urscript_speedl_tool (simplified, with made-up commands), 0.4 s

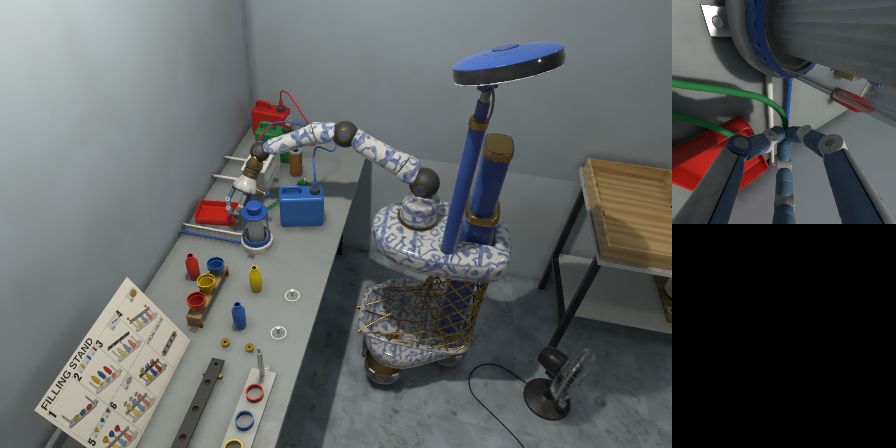R -344 1323 1485, -38 77 -51, -57 -63 -52, 4, tips 0 -8 148, 8 6 146, -10 7 148. Base. Camera 1415, 2 68 74, 100 -3 0

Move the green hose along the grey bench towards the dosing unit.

speedl(in_tool([0.001, -0.019, 0.057, 0.18, -0.05, 0.07]), a=5)
rq_move(255)
set_thumb([0.000, -0.005, 0.001])
set_index([0.006, 0.003, 0.004])
set_middle([-0.006, 0.003, 0.003])
set_base([0.000, 0.000, 0.000])
